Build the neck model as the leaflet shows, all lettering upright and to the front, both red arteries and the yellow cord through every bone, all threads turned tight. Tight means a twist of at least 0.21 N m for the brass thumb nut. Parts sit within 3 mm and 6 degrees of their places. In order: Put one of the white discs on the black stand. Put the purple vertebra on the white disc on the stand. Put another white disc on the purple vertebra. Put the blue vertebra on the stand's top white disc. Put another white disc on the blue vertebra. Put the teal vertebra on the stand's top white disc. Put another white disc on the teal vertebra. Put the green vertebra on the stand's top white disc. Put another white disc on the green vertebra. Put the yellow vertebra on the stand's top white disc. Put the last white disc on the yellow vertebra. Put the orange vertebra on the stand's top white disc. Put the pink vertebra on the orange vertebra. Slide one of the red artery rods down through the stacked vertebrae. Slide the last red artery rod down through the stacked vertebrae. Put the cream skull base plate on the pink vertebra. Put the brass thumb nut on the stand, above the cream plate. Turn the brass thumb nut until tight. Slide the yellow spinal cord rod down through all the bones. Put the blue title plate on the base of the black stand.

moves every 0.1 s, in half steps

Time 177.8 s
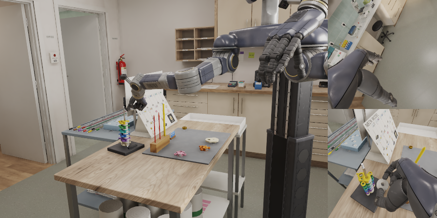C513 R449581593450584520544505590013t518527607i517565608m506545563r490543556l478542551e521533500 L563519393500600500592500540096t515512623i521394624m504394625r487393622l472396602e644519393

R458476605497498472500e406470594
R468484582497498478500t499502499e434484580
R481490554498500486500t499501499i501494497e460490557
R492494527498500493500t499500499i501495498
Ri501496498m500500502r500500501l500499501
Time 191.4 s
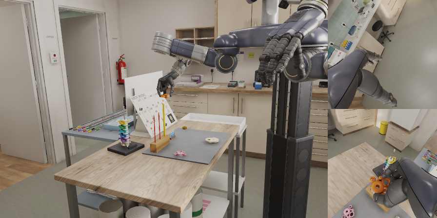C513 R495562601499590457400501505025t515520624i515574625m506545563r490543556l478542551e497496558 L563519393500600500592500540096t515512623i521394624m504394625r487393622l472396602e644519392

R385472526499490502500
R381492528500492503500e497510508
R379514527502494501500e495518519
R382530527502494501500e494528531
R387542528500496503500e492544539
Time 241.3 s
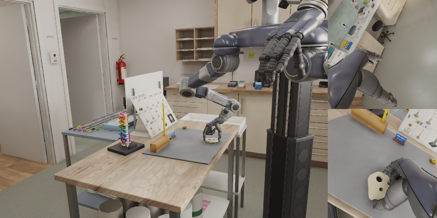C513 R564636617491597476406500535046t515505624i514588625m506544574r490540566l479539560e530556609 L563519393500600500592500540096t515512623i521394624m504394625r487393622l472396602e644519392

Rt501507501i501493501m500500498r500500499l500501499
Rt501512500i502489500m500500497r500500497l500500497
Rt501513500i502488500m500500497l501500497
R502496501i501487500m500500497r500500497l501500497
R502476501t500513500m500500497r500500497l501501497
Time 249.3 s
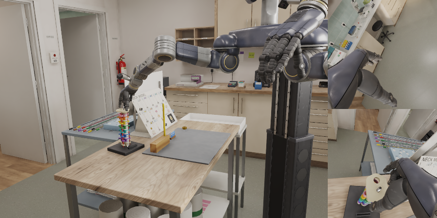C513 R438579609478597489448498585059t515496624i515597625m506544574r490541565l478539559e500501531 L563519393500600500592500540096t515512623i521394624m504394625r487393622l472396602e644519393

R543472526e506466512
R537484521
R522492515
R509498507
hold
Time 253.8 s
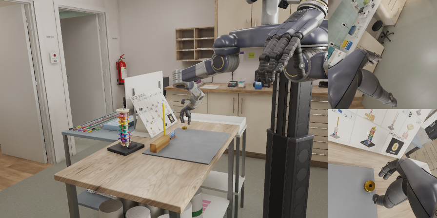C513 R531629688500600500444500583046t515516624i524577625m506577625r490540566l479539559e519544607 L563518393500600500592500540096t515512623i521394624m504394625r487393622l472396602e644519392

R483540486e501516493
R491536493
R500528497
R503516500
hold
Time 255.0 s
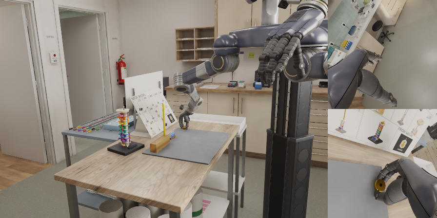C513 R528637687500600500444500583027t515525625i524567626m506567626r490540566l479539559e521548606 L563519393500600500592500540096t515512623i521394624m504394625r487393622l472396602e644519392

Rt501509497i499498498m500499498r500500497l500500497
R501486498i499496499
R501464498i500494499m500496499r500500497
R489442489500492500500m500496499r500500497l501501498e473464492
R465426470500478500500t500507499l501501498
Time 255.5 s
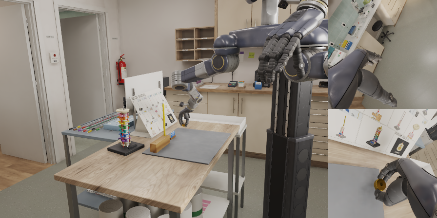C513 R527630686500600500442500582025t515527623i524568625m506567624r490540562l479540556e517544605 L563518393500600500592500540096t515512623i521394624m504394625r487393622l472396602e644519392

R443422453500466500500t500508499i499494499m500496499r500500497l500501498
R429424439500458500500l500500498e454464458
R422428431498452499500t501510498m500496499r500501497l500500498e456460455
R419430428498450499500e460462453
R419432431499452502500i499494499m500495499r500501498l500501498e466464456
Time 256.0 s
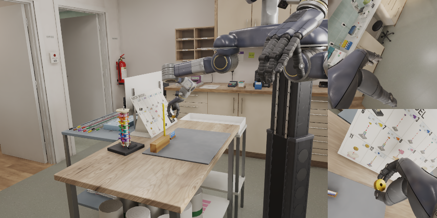C513 R508610669501600501415500553025t515527624i524567625m506567624r490541558l479541553e505533593 L563519393500600500592500540096t515512623i521394624m504394625r487393622l472396602e644519392

R419430431499452502500e471464456
R420430430497450500500r499501498e473464451
R420430430498450499500e477466454
R419430431498450499500e480466454
R418430430497450500500e485464460
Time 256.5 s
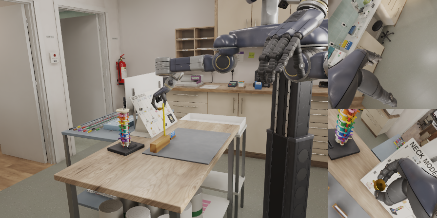C513 R485591650500600501400500509025t515527624i523567625m506566625r490542556l478542551e497523579 L563519393500600500592500540096t515512623i521394624m504394625r487393622l472396602e644519393

R419432431499452502500e487466462
R419434431499452502500e490470464
R419440428497450500500e494476469
R415444428500450500500e495472473
R411456425500452500500
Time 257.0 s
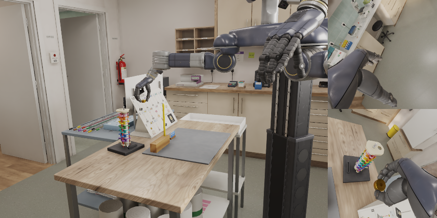C513 R464575632500600500405500467025t515527624i523567625m506566625r490542556l478542551e495515570 L563519393500600500592500540096t515512623i521394624m504394625r487393622l472396602e644519393

R408466423499452502500
R409484421499454502500
R413502423499458502500e499506504
R426510436499466502500e503506510
R449512455499476502500
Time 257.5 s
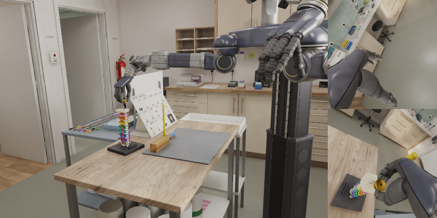C513 R437571609501600500430500429025t515527624i523567625m506566625r490542556l478542551e495515569 L563519393500600500592500540096t515512623i521394624m504394625r487393622l472396602e644519393

R473510476499486502500
R491504493
Rt501508498r500501499l500500499
R504498501t501507499i500496499m500497499
Rr500501500
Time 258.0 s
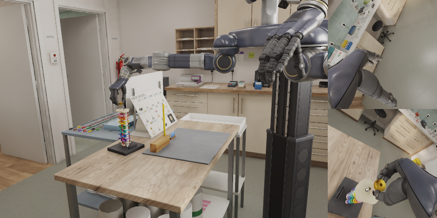C513 R433572606500600500435500424025t515526624i524567625m506566625r490543556l478542551e495517571 L563519393500600500592500540096t515512623i521394624m504394625r487393622l472396602e644519393

hold
R512500501l500500501
R530504501
R534508502
R522514502
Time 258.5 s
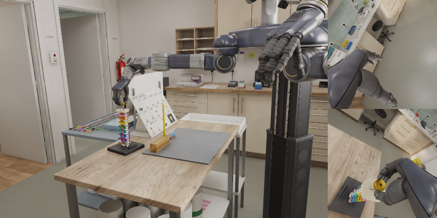C513 R438574606500600500434500425025t516526625i524567625m506566625r490543556l478542551e494517567 L563519393500600500592500540096t515512623i521394624m504394625r487393622l472396602e644519393

R510514500
hold
Rt500508498i499495499m500496499l501500500
Rt500510498
Rt501511497m500495498
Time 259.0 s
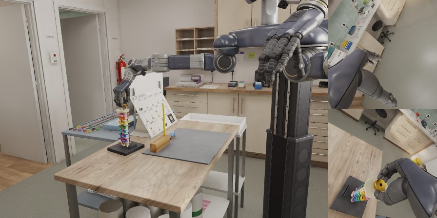C513 R438576606500600500435500424025t515526624i524567625m506566625r490543556l478542551e494518567 L563519393500600500592500540096t515512623i521394624m504394625r487393622l472396602e644519393

Ri499494498
hold
hold
hold
R503504500
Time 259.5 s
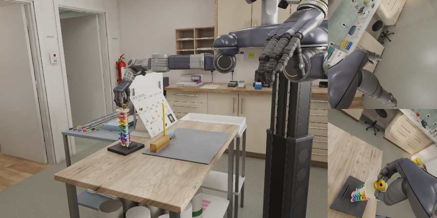C513 R439576606500600500435500424025t515527624i524567625m506566625r490543556l478542551e494518567 L563519393500600500592500540096t515512623i521394624m504394625r487393622l472396602e644519393

R503508500
R503512500
R503512500
hold
hold
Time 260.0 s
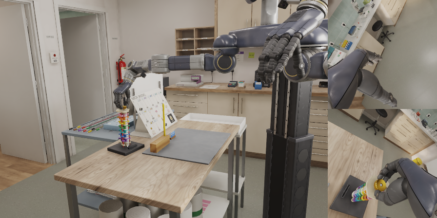C513 R438578606500600500434500424025t515527624i524566625m506566624r490543556l478542551e494520567 L563519393500600500592500540096t515512623i521394624m504394625r487393622l472396602e644519393

hold
R503500500500520500500e497492475
R503500500500546500500
R503498500501570498500
R503500500501590498500e501492402
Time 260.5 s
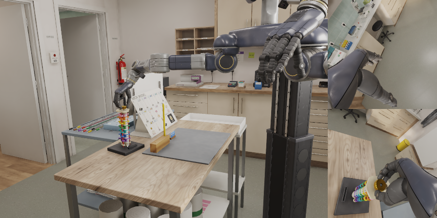C513 R438578606500600500410500457025t515527624i524566625m506566624r490543556l478542551e494518557 L563519393500600500592500540096t515512623i521394624m504394625r487393622l472396602e645519393

R503500500503598500500
R503500500503600500500e516496396
R503500500500602500500
R504500501500600500500e524506415 Le500500497
R502500501501590498500
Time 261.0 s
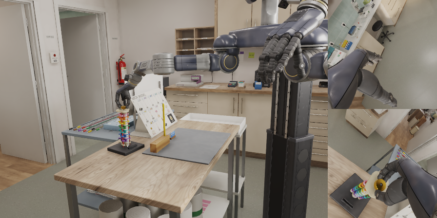C513 R439578606500600499412500548025t515527624i524567625m506567625r490543556l478542551e498518531 L563518393500600500592500540096t515512623i521394624m504394625r487393622l472396602e644519393

R502500501503582500500e520522449
R503500500503578500500
R503498500500574500500
R502500501500574500500t502509498i499494499m499494498
R502500501501580498500
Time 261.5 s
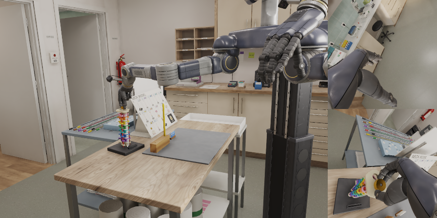C513 R439579606500600500466500594025t515527624i524567625m506567625r490543556l478542551e501528523 L563519393500600500592500540096t515512623i521394624m504394625r487393622l472396602e644519392

R502500501498588499500
R502500501500592500500
R502500501500590500500
R502502501499584502500e473478593
R502500501499568502500
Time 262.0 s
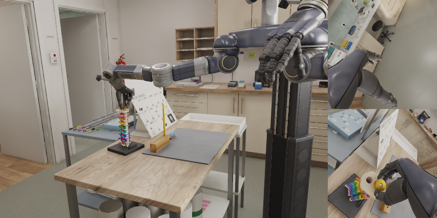C513 R438578606500600500545500589025t516527624i524567625m506566624r490543556l478542551e496530541 L563518393500600500592500540096t515512623i521394624m504394625r487393622l472396602e644519393

R502500501500546500500
R503500502498524499500
hold
R503500500
R503500500499500502500
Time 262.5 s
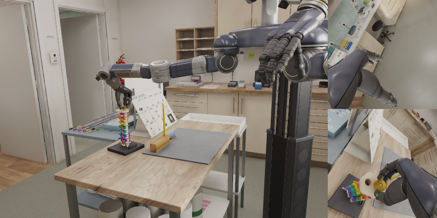C513 R438578606501600500559499581025t516526624i524566625m506566624r490543556l478542551e494527552 L563519393500600500592500540096t515512623i521394624m504394625r487393622l472396602e644519393

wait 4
Rt501505499i499498499m500498499
Rt500499500i500501500m500501500
Rt500498500i500502500m500502500
Rt500497500i500503500m500503500
Rt500496500i500504500m500504500
hold
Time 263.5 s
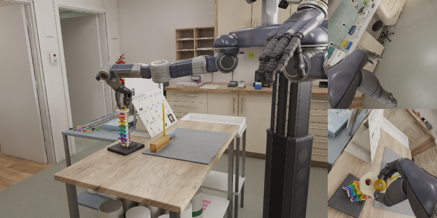C513 R438579606500600500559500581031t515523624i524570625m506569624r490543556l478542551e494527552 L563519393500600500592500540096t515512623i521394624m504394625r487393622l472396602e644519393

Ri500503500m500503500r500498503l500499501
Rr500499503l501497503
Rt500499500m501502501r500498507l501498505
Rl500499503
R503498500500488500500r500500504l500500502
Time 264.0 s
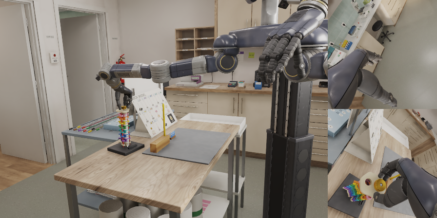C513 R438579606500600500559500581037t515521624i524573625m506573625r490541561l479539555e494527551 L563519393500600500592500540096t515512623i521394624m504394625r487393622l472396602e644519393

R503496500500468500500r500500502l500500502
R503496500500446500500r500500502e516516418
R503496500500426500500
R504498501500414500500l501500502
R504498501502408501500e525500426
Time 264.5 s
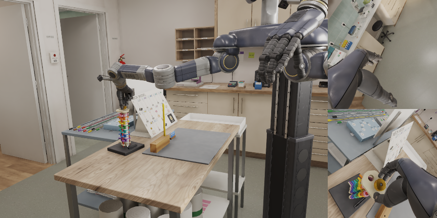C513 R438578606501600499507501600037t515521624i524573625m507573625r490541565l478539558e499532531 L563519393500600500592500540096t515512623i521394624m504394625r487393622l472396602e644519393

R503498502502410501500r500499501
R503498502502416501500l500500501
R502498504500422500500
R503500502500424500500
R503500502500424500500e491484518
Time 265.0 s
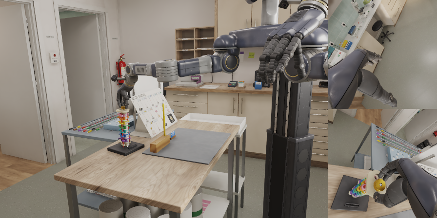C513 R439578606500600500434500575037t515521624i524573625m507573625r490540566l479539560e501523524 L563519393500600500592500540096t515512623i521394624m504394625r487393622l472396602e644519393

R502500504500424500500e487526536
R502500504500416500500e484542553
R502502501500404500500
R502502501500398500500e476496585
R502500501497396500500
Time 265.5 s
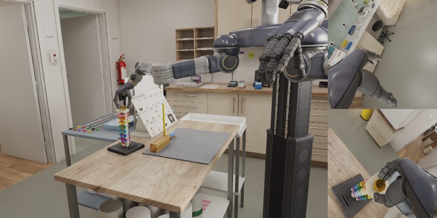C513 R439578606500600501400500502037t515521624i524573625m507573625r490540566l479539560e496528540 L563519393500600500592500540096t515512623i521394624m504394625r487393622l472396602e644519393

R502498501497396500500e485490610
R503500502497396500500
R504500501498402499500e503484606
R506500499498410499500
R503498500498424499500
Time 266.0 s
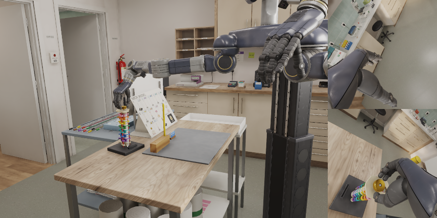C513 R438578606500600501433500426037t515521624i524573625m507573625r490540566l479539560e495524569 L563519393500600500592500540096t515512623i521394624m504394625r487393622l472396602e644519393

R506500499498444499500
R506500499499466502500
R506498499499486502500
hold
hold
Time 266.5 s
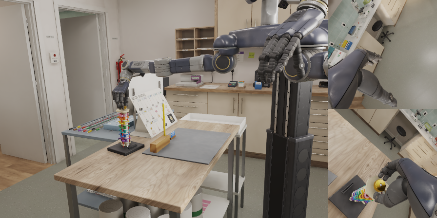C513 R438578606500600500464500407037t515521624i524573625m507573625r490540566l479539560e498524580 L563518393500600500592500540096t515512623i521394624m504394625r487393622l472396602e644519393

hold
Rt500504500i500496500m500495500
hold
Rt500504500i500496500m500495500
Rt500504500i500496500m500495500
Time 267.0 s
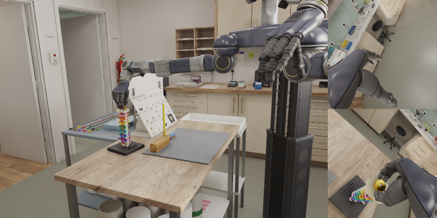C513 R438578606500600500464500407030t515524624i524569625m507569625r490540566l479539560e498524580 L563519393500600500592500540096t515512623i521394624m504394625r487393622l472396602e644519393

Ri500496500m500495500
Rt500499500i500496500m500500499
Rt500501500i499500500m500498499
Rt500509498i499498499m499495498r500501498l500500499
Rt501516496i499495498m499492497r500500497l501500497
Rt501514497m500493498r500500497
R502500501500510500500r500500497l501501497
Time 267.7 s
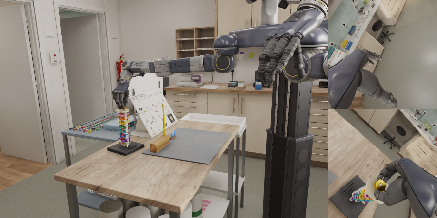C513 R439578606500600500464500407025t516526624i523566625m506567625r490540564l479539557e498524580 L563519393500600500592500540096t515512623i521394624m504394625r487393622l472396602e644519393

R500500500501532498500m500492498r500500497l501501497
R500500500501554498500t500511497i499494499r500500497
R500500500502574501500t500513497i499493499m499491497r500500497l500500498e482498407
R502500501502586501500t501516495i499492498m499490496r500501497l500500498
R502500501500594500500t501518495l500500498
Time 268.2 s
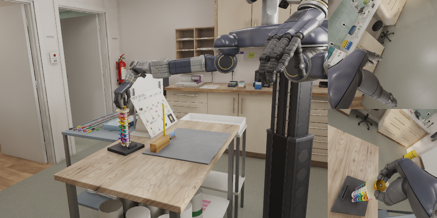C513 R438578606500600500420500440025t515526624i524566625m506566625r490540559l479540554e494525560 L563519393500600500592500540096t515512623i521394624m504394625r487393622l472396602e644519393

R502500501501600498500r500501498l500501498e504502391
R503500502501602498500m500491497r500501498
R503500502500602500500e520508401
R503500502501600498500
R503500502501596498500r499501499l500501499e524506427
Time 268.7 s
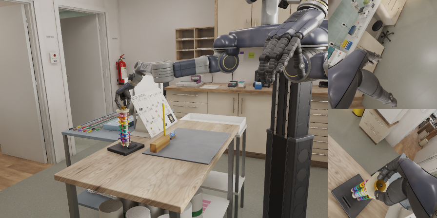C513 R438578606500600499403500522024t515527624i524565625m506566625r490541557l479541552e498527533 L563519393500600500592500540096t515512623i521394624m504394625r487393622l472396602e644519393

R503500502501590498500
R504500501500582500500e519518459
R503500500500580500500
R502500501501580498500
R502500501501580498500
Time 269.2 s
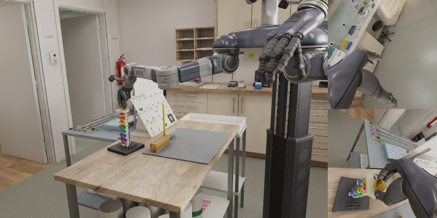C513 R438578606500600500456500590024t515527624i524566625m506567626r490542556l478542551e502532524 L563519393500600500592500540096t515512623i521394624m504394625r487393622l472396602e644519393

R504500501500586500500e488514534
R504502501500592500500
R502502501498588499500
R502502501497582500500
R503502500499576502500
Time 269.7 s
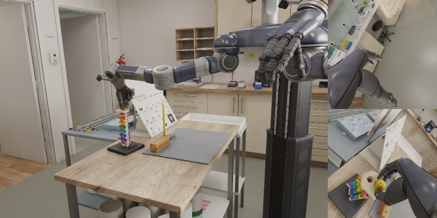C513 R438578606500600500535500594024t515527624i524566625m506567626r490542556l478542551e497532540 L563519393500600500592500540096t515512623i521394624m504394625r487393622l472396602e644519393

R503502500499564502500
R503500500497546500500
R503500500497524500500
hold
R503500500499502502500
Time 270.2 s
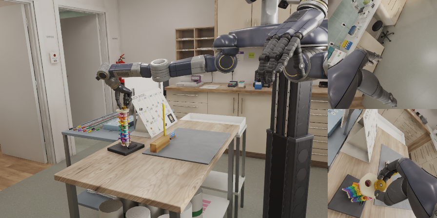C513 R438578606500600500565499576024t515527624i524566625m506567626r490542556l478542551e494527558 L563519393500600500592500540096t515512623i521394624m504394625r487393622l472396602e644519393

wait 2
Rt501512497i499495499m500493498r500501500
Rt500504499i500498499m500498499r500501500
Rt500499500i500501500m500501500r500499500
Rt500498500i500502500m500502500r500499500
Rt500497500i500503500m500503500
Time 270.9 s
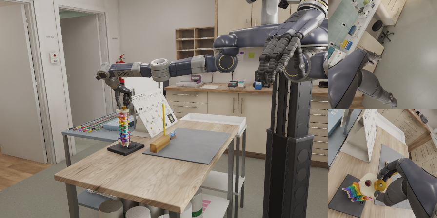C513 R438578606500600500566500575029t515525624i524568625m507569626r490542556l478542551e494526558 L563519393500600500592500540096t515512623i521394624m504394625r487393622l472396602e644519393

Rt500496500i500505500m500505500
R504498501t500496500i500505500m500505500r500498503l500499501
Rr500499506l501498505
Rm500501499l500498504
Rr500500503l501498504
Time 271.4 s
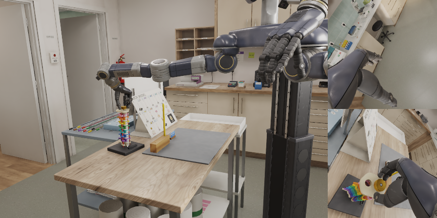C513 R438578606500600500566500575038t515521624i524573625m507574625r490541562l478540555e494527558 L563519393500600500592500540096t515512623i521394624m504394625r487393622l472396602e644519393

Rm500499500r500500502l501498503
Rr500500502
R503500500500494500500r500500502l500500502
R503500500500476500500r500500502
R503498500500458500500r500500502e509524418
R503498500500438500500r500500502l500501501
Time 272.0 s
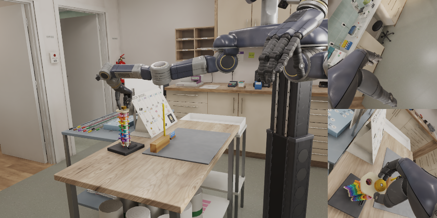C513 R438579606500600500552500586038t515520624i524573625m507573625r490540565l478538558e495530548 L563519393500600500592500540096t515512623i521394624m504394625r487393622l472396602e644519393

R506498499500426500500e523524403
R504496501502418501500
R503498502502412501500l501500501
R503500502502410501500e521496445
R503500502500414500500
